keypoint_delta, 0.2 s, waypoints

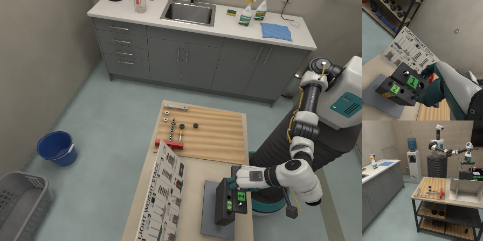R 265 697 219, -2 100 9, -99 -3 14, 43, tips 16 17 124, 24 75 125, 7 75 125, -10 43 56, -22 42 51. Base. Camera 1048, 6 80 60, 100 -7 0

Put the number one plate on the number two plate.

R500506500486499503516500498t502531492i498482496m499484494r500500500l500500500
